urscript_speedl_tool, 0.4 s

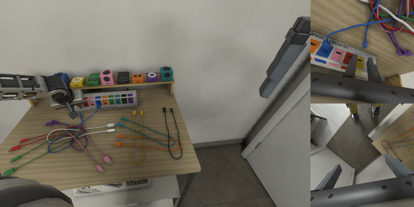R 213 112 132, 0 100 0, -91 0 42, 110. L -369 439 462, -19 86 46, -93 0 -38, 25. Base. Head 25 42. Camera 505, 0 67 74, 100 0 0

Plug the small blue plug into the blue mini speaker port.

speedl(in_tool([0.000, 0.000, 0.000, 0.00, 0.00, 0.00]), a=5) # right
rq_move(0) # right
speedl(in_tool([0.051, 0.002, 0.082, -0.20, 0.00, -0.35]), a=5) # left
rq_move(197) # left
set_base([0.000, 0.000, 0.000])
set_head([0.00, 0.00])
